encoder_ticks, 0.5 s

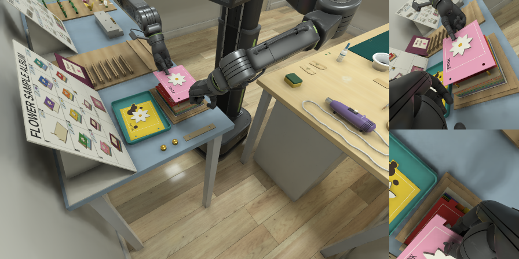R joints 65 24 -88 104 -113 51 6, 456 106 893, 24 93 -29, -15 -26 -95, 0, tips 12 36 103, 19 43 105, 4 45 105, -8 36 47, -18 35 42. L joints 74 70 -87 89 120 -60 -71, 486 322 902, 0 0 -100, -22 97 0, 18, tips 14 -18 91, 14 -60 91, 6 -36 62, -8 -34 55, -18 -32 50. Torso joints 725. Base. Camera 845 656 1368, -45 -46 -77, -72 69 1
2791,2326,1046,3228,759,2624,2120,0,12,36,103,19,43,105,4,45,105,-8,36,47,-18,35,42,2885,2843,1053,3066,3413,1366,1244,18,14,-18,91,14,-60,91,6,-36,62,-8,-34,55,-18,-32,50,725,0,0,2048

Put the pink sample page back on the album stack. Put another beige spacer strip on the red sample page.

2796,2307,1040,3207,777,2650,2125,0,18,59,91,16,29,98,4,34,98,-9,36,47,-18,35,42,2885,2844,1052,3068,3413,1366,1245,18,14,-18,91,14,-60,91,6,-36,62,-8,-34,55,-18,-33,50,725,0,0,2048
